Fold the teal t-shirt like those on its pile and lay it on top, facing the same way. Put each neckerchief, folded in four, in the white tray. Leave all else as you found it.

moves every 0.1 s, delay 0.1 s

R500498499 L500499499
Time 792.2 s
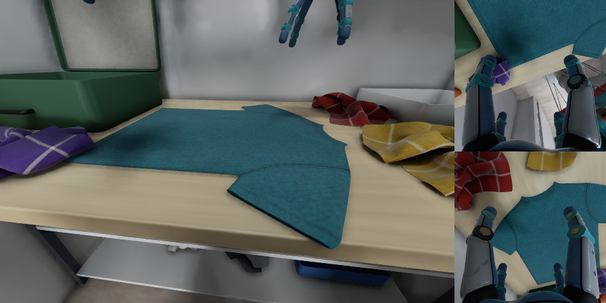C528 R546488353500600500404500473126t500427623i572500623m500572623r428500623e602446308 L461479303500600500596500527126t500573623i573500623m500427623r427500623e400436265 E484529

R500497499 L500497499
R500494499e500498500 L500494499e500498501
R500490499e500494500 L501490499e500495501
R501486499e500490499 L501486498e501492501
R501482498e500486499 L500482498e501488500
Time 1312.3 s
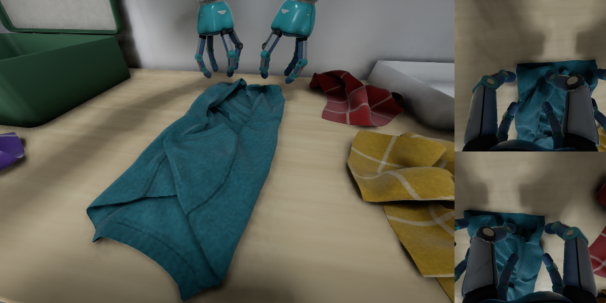C542 R531530355487599505554511417064t500461623i538500623m500538623r462500623e580471293 L499530363514599499587489549064t500539623i539500623m500461623r462500623e450473305 E505542

R499509502 L501509501
R499511501 L501510501
R500511500 L501511500
R500511500 L500510499
R500510500 L499510499
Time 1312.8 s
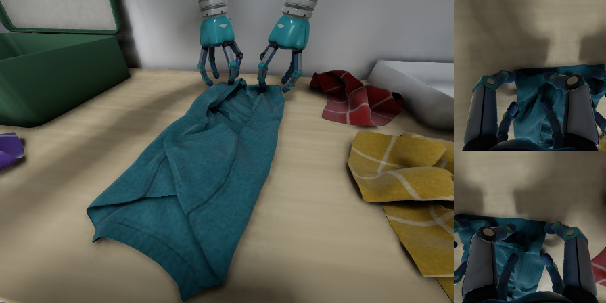C542 R531536356487599505554511417064t500461623i538500623m500538623r462500623e577474293 L499536364514599499587489549064t500539623i539500623m500461623r462500623e455475303 E505542

R500508499 L499508499
R500506499 L501506499
R500504499 L501504499
R500502499 L500501499
hold
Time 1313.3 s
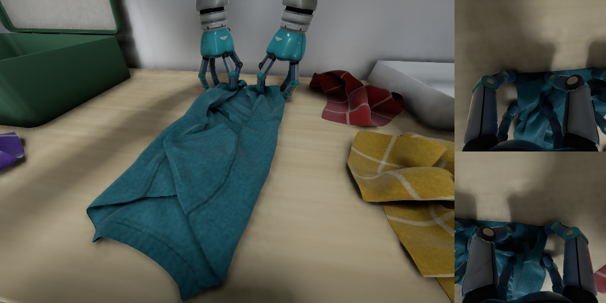C542 R531541356487599505554511417064t500461623i538500623m500538623r462500623e576477293 L499540364514599499587489549064t500539623i539500623m500461623r462500623e458477301 E505542

Lr499500500
Rm500501500
Rt500504500i496500500m500496500r504500500 Lt500496500i495500500m500504501r504500500
Rt500505500i495500500m500495500r505500500 Lt500495500r505500500
Rt500505500i495500500r505500500 Lt500495500i494500500r505500500
R500499500t500505500i495500500m500495500r505500500 Lt500495500i494500500m500505500r505500500
Rt500505500i495500500m500495500r505500500 Lt500495500i494500500m500505500r506500500
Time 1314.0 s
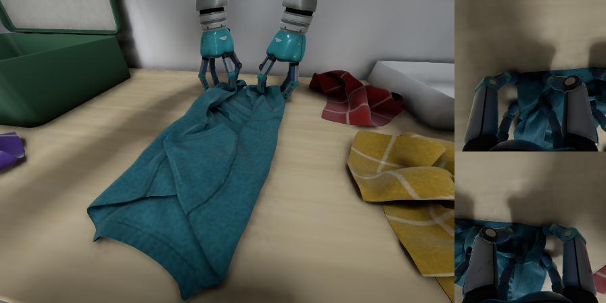C542 R531541357487599505554511417056t500466623i535500623m500535623r466500623e576477293 L499540364513599499587489549058t500534623i534500624m500463623r465500623e459477301 E505542

Rt500505500i495500500m500495500r505500500 Lt500495500i494500500m500505500
Rt500505500i495500500m500496500r505500500 Lt500495500i494500500m500505500r506500500
Rt500505500i495500500m500495500r505500500 Lt500495500i494500500m500505500r506500500
Rt500505500i495500500r505500500 Lt500495500i494500500m500505500r506500500
Rt500505500i495500500m500495500r505500500 Lt500495500i494500500m500505500r506500500
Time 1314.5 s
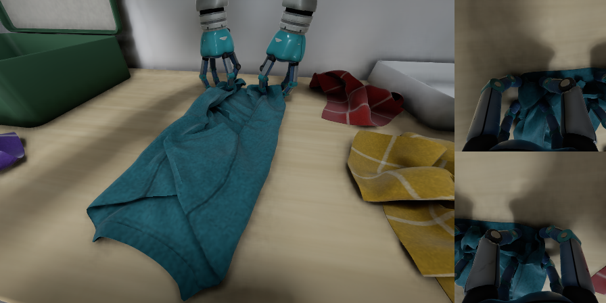C542 R531541357487599505554511417042t500473623i528500623m500528623r472500623e576477293 L499541364513599499587489549045t500527623i526500624m500468623r472500624e459477301 E505542

Rt500505500i495500500m500495500r505500500 Lt500495500i494500499m500505500r506500499
Rt500505500i495500500r505500500 Lt500495500i494500499m500505500r507500499
Rt500505500i495500500m500495500r505500500 Lt500495500i494500499m500505500r506500499
Rt500505500i495500500m500495500r505500500 Lt500495500i495500500m500505500r506500500
Rt500505500i495500500m500495500r505500500 Lt500495500i496500500m500505500r506500500
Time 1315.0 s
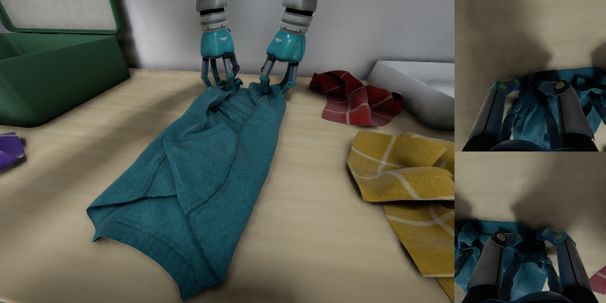C542 R531541357487599505554511417028t500481623i521500623m500522623r479500623e576477293 L499541364514599499587489549031t500519623i518500623m500474623r478500623e458477301 E505542

Rt500505500i495500500m500495500r506500500 Lt500495500i495500500m500505500r506500500
Rt500505500i494500500m500495500r506500500 Lt500494500i495500500m500505500r507500499
Rt500505500i494500500m500495500r506500500 Lt500494500i495500500m500505500r508500499
Rt500506500i494500500m500495500r506500500 Lt500494500i495500500m500506500r508500499
Rt500506499i494500499m500494499r507500499 Lt500493499i494500500m500507500r503500499
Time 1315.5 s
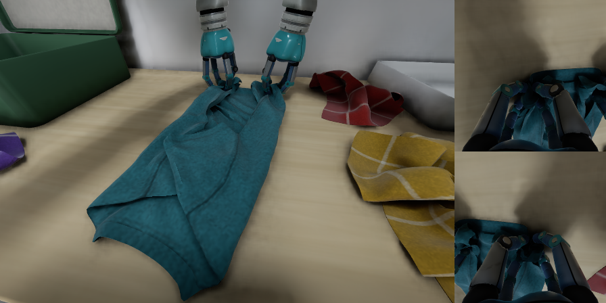C542 R531541357487599505554511417014t500489624i514500624m500516623r486500624e576477293 L499541364514599499587488549020t500513624i512500624m500479624r482500625e458477301 E505542

Rt500506499i493500499m500494500r507500499 Li494500499m500507499
Rt500507499i493500499m500494500r508500499 Lt500497498i493500499m500508499
Rt500502499i492500499m500493499r509500498 Li491500501m500508499
Ri496500498m500491498r504500497 Li491500500m500508498
Rt500505497i494500497m500494497r507500496 Li490500498m500509498
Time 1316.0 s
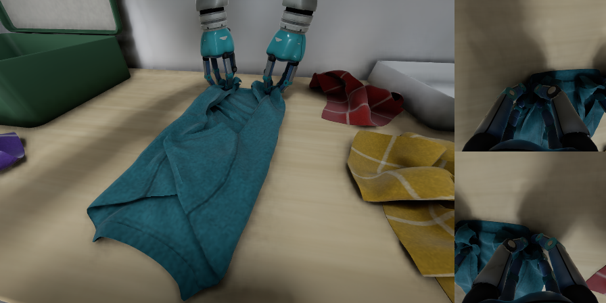C542 R531541357487599505554511417008t500491625i511500626m500512625r489500626e576477293 L499541364514599499587488549014t500512625i508500626m500485625r482500625e458477301 E505542

Rt500516492i479500487m500479488r522500487 Li494500498m500509499
Rt500525484i466500474m500467474r535500474 Lm500506498r504500498
Rt500531475i459500461m500460462r542500461 Lt500486492i477500487m500520488r520500490
Ri460500462 Lt500476484i462500472m500533474r533500478
Rt500530476 Lt500470477i453500457m500540462r540500467
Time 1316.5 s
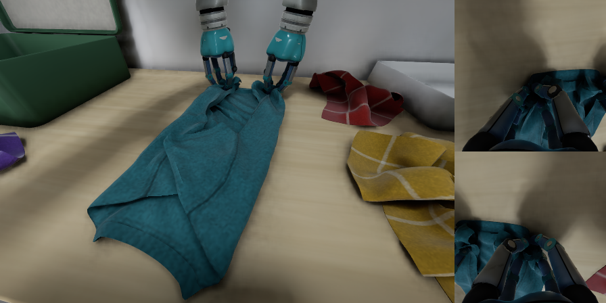C542 R531541357487599505554511417004t500493624i509500624m500510624r491500624e576477293 L499540364514599499587488549010t500512624i505500627m500488625r483500624e458477302 E505542

Rm500461464r540500462 Lm500539463r538500468
L501501499m500538464
hold
hold
R499500500
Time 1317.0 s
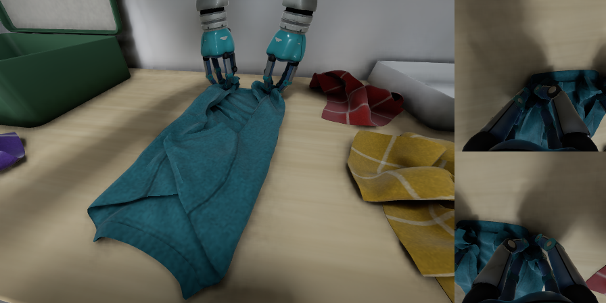C542 R531541357487599505554511417003t500493624i509500624m500510624r491500624e576477293 L499540365514599499586488549008t500511624i503500627m500489624r486500623e460477301 E505542

L501501498
R499499499
hold
R499500500
R499500500 L501501498
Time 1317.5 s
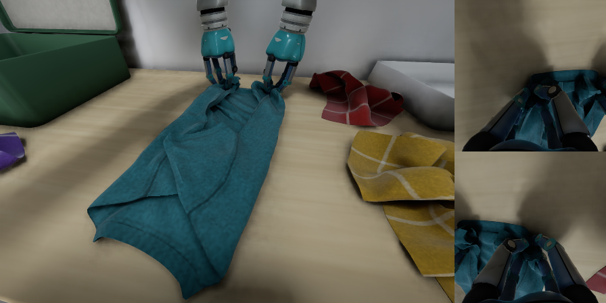C542 R531541357487599505554511417003t500493624i509500624m500510624r491500624e576477293 L500541364514599499587488549008t500511624i503500627m500489624r486500623e460477301 E505542

hold
Le506500497
L501501499
R499500499
L501501499
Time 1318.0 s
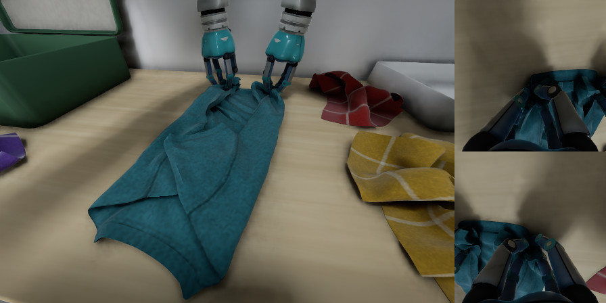C542 R530541357487599505554511417003t500493624i509500624m500510624r491500624e575477293 L500541364514599499587488549008t500511624i503500627m500489624r486500623e462477300 E505542

R498499500
L501501498
hold
hold
R499500499 L501501498
hold
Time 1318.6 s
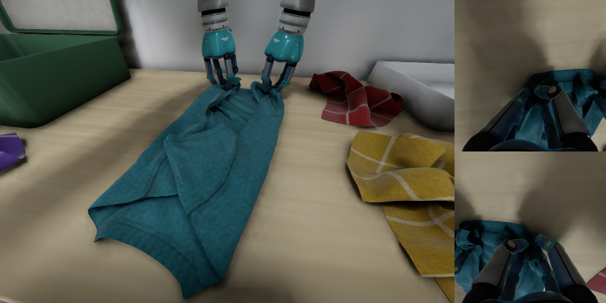C542 R530541357487599505554511417003t500493624i509500624m500510624r491500624e575477293 L500541364514599499586488549008t500511624i503500627m500489624r486500623e462476300 E505542

L501501498
hold
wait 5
R500496499 L501497499e491501503
R501491498 L501493499e485501505
R501486498 L499488498e480499507
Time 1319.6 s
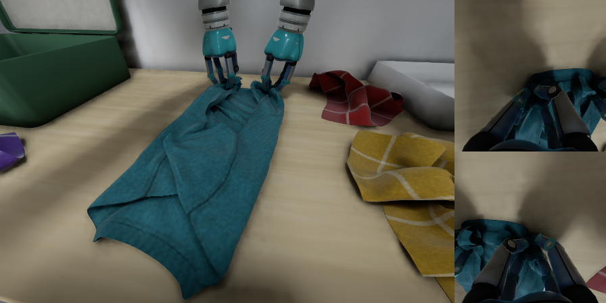C542 R530540356487599505554511417003t500493624i509500624m500510624r491500624e575477293 L500540364514599499587489549008t500511624i503500627m500490624r486500623e461476300 E505542

R501482496 L498483497
R500480494 L497480496
R500479494501500500500 L497479495501500499500
R500479493502501500500 L497479494502500499500
R498479490503502501500 L496480493502500498500
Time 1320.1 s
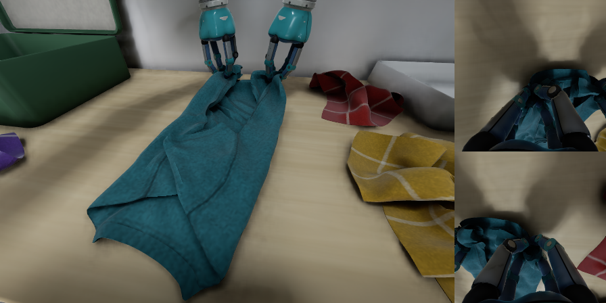C542 R530531354487599506554512417003t500493624i508500624m500510624r491500624e580472293 L499531363514599500586487549007t500511624i503500627m500490624r486500623e449474305 E505542

R497480489504502501500 L497480491503500498500
R497481488504502500500 L496481490503499498500
R497482488504502500500 L495482490503499498500
R497485488503502501500 L496484490502500498500
R497488490502501501500 L497488491502500498500
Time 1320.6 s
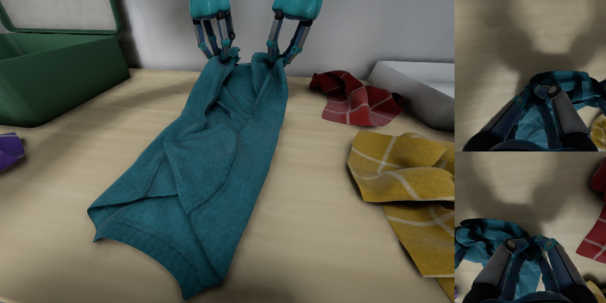C542 R529521349486598514550519416003t500494624i508500624m500510624r491500624e588467292 L497521358518598506586482549007t500511624i503500627m500490624r486500623e434472307 E505542

R498491493501501500500 L497491493
R499495496
hold
R500499499
hold
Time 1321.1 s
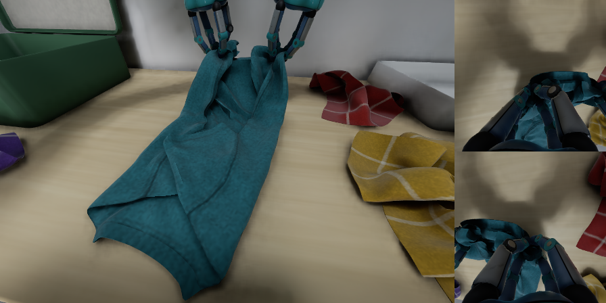C542 R528519346486598515549520415003t500494624i508500624m500510624r491500624e590465291 L496519356519598507585480548007t500511624i503500627m500490624r486500623e429471307 E505542

R500498499501500500500 L500498499
hold
R500499499
hold
hold
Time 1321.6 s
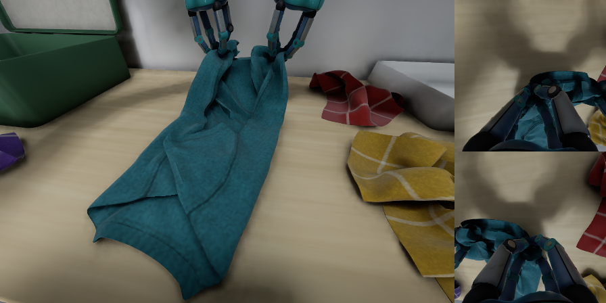C542 R528519346486598516549521415003t500494624i508500624m500510624r491500624e591465291 L496518356519598507585480548007t500511624i503500627m500490624r486500623e430471307 E505542

R500498498 L500498499
R498495497501500500500 L497495497502501499500
R495490495503501499500 L494491496503501498500
R492486492504502499500 L490486494504501498500
R490483489505503500500 L488483492504501498500
R489482489506503500500 L487482492504501498500
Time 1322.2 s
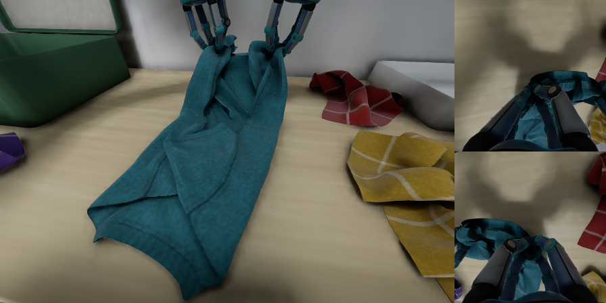C542 R526515345487597520548523416003t500494624i509500624m500510624r491500624e591463291 L494515355521597511585476546007t500511624i504500627m500490624r486500623e424470307 E505542

R489482489505502499500 L488483493505501498500
R492486491504502499500 L490486494504501498500
R494489494503502500500 L493489495502500498500
R497494496502501500500 L497493497501500499500
R499497498
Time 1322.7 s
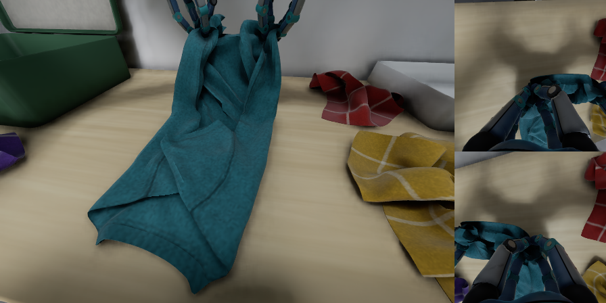C542 R521508340489595529544530416003t500494624i508500624m500510624r491500624e591458291 L488508352525595517585470543007t500511624i504500627m500490624r486500623e414468306 E505542

L500498499
hold
hold
B497500500
B489500501
B477500502
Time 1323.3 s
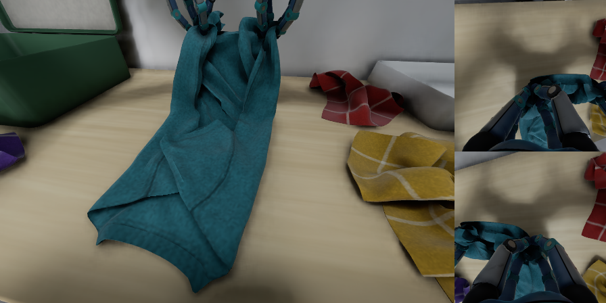C542 R521507340489595529544531416003t500494624i508500624m500510624r491500624e591457290 L488507352525595517585470543007t500511624i504500627m500490624r486500623e413467305 E505542

L500497496501500500500 B465500504
B455500505
B446500506
B441500507
B439500507
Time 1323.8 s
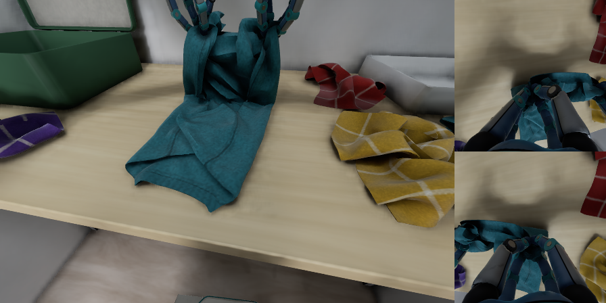C542 R521507340489595529544531416003t500494624i508500624m500510624r491500624e591457290 L488507352525595518585470543007t500511624i504500627m500490624r486500623e413467305 E505542

B440500508
B444500508
B450500507
B460500506
B472501505
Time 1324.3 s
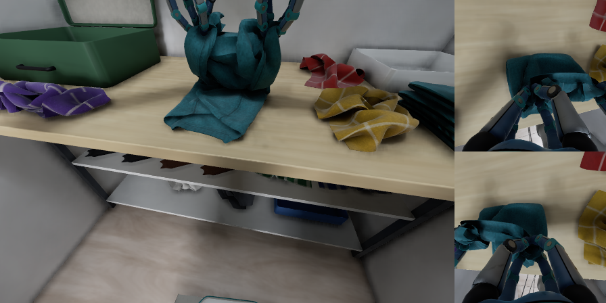C542 R521507340489595529544531416003t500494624i508500624m500510624r491500624e591458291 L488507352525595518585469543007t500511624i504500627m500490624r486500623e413468306 E505542

L500500502 B485501505
hold
hold
hold
hold
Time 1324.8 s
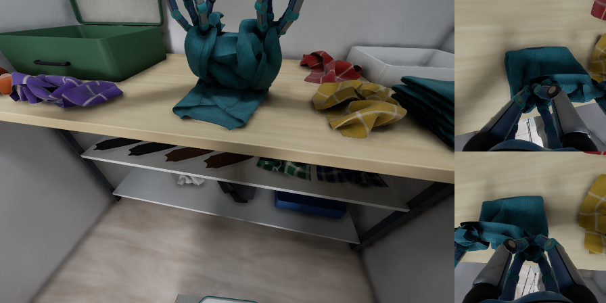C542 R521508340489595529544531416003t500494624i508500624m500510624r491500624e591457290 L488507352525595518585470543007t500511624i504500627m500490624r486500623e413467305 E505542

hold
hold
hold
hold
B500500500
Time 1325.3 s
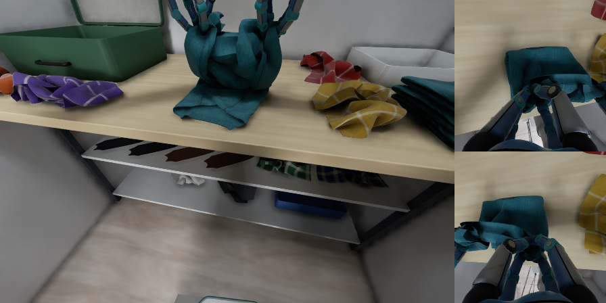C542 R521507340489595529544531416003t500494624i508500624m500510624r491500624e591457291 L488507352525595518585470543007t500511624i504500627m500490624r486500623e413467305 E505542

R499499498501500499500 L499499498501500499500
R498499495504501498500 L497500496504500499500
R495500492507502497500 L495501493507500498500
R494502489510503496500 L493503490509500496500
R493504487512504495500 L492505488512501495500
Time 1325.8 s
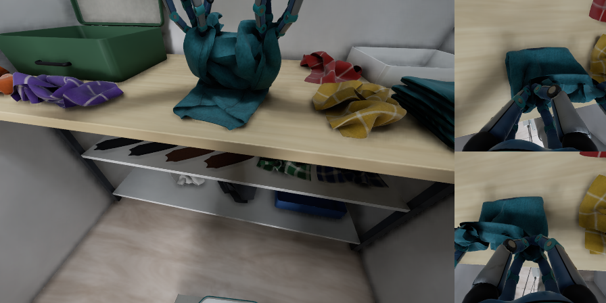C542 R520508339492594535544534417003t500494624i508500624m500510624r491500624e590457291 L487508350527594523584466541007t500511624i504500627m500490624r486500623e409468304 E505542

R492505486513504494500 L491506487514501494500i455500457
R491507485513504493500 L491507487514501494500
R491508485514504493500 L491508487514500494500
R491508485515504494500 L491509487514500494500
R492509485515504495500 L492510487514501493500r536500469
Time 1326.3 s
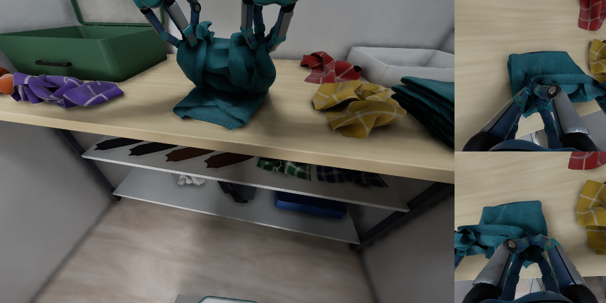C542 R516511332506582556543549424003t500494624i509500624m500510624r491500624e584456292 L483512345537581545580448529007t500510624i504500627m500490624r486500623e394475298 E505542

R492510486515503496500 L492511487513501492500
R492512487515501496500 L492512488513501492500
R492513487516500497500e476507502 L493513489513500492500
R492515486516501498500e471503501 L493514489513500491500r536500470
R493514488514501498500e471501500 L494514490511501492500
